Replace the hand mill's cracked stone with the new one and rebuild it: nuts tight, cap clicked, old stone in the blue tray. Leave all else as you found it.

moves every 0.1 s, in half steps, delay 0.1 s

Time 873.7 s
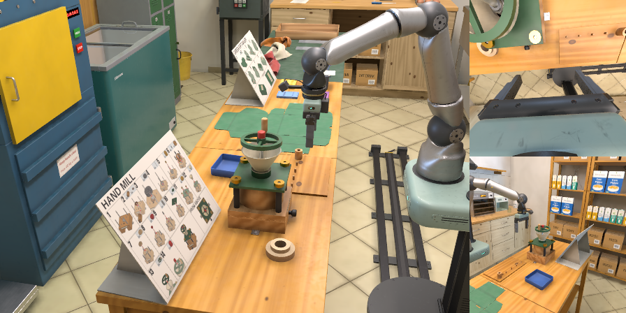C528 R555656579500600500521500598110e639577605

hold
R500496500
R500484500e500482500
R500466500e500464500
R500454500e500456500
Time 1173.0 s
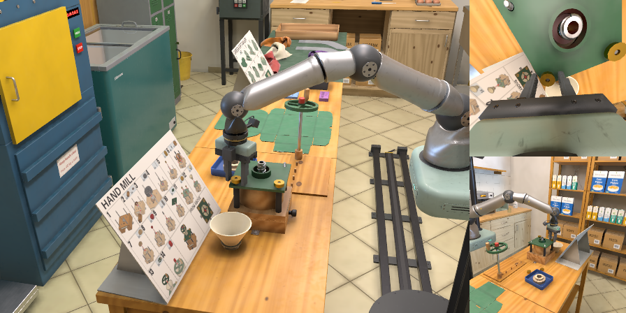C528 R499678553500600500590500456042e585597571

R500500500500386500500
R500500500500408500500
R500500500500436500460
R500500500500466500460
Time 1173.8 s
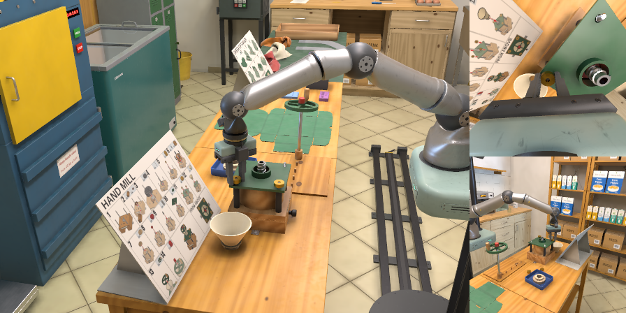C528 R499678553499600500586501550027e584597576

R502500500500588498500
R502500500500604498500
R502500500500608498500
R502500500500608500500
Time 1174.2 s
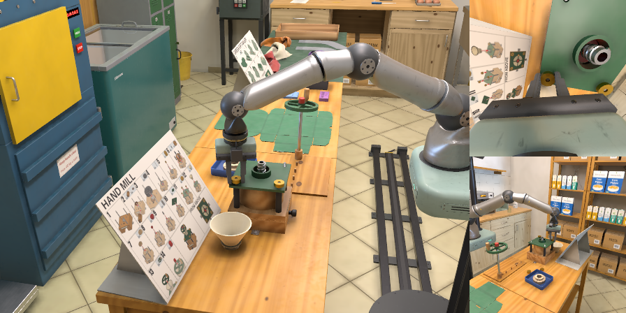C528 R499678553500600500600500498027e585597573

R502500500498608500500
R500500500498608500500
R500500500500602498500
R500500500500566498500
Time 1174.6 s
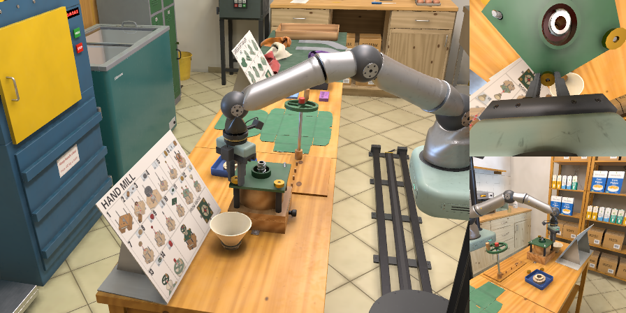C528 R499678553499600500567500426027e586597569

R500500500500526500500
hold
hold
R500500500500504500515
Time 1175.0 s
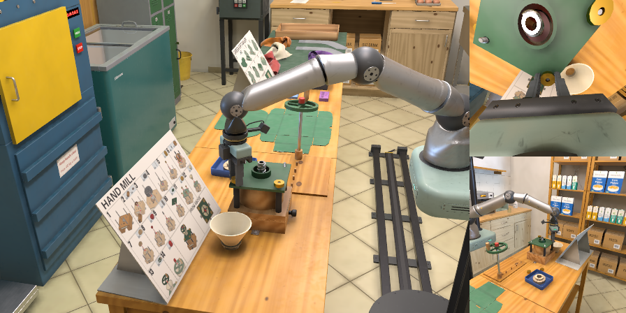C528 R499678553500600500545500411027e586598567

hold
R500500500500504500500
hold
R500490500
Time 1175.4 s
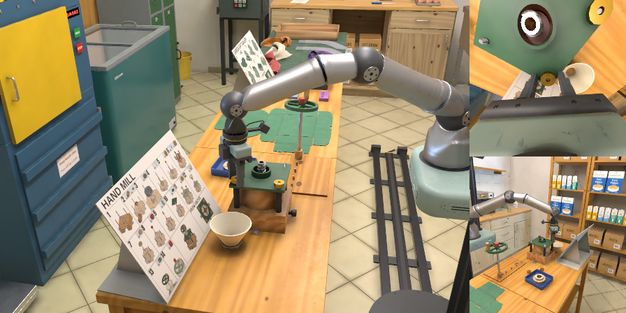C528 R499678553500600500543500410042e586598567

R500472500
R502456504500494500500
R504452515500486500500
R510460533500468500500
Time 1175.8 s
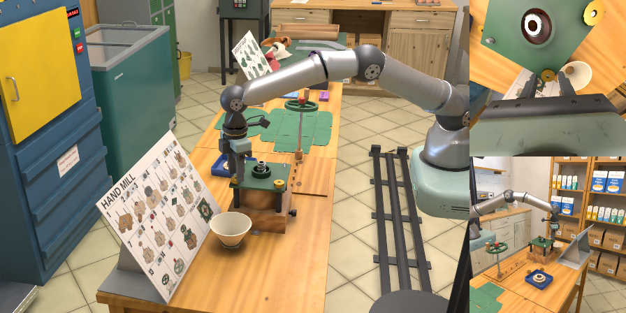C528 R499673553500600500545500410042e587596568

R516472556500444500500
R520486573500428500500e515458552
R523498581500418500500e514460560
R525508583500414500500
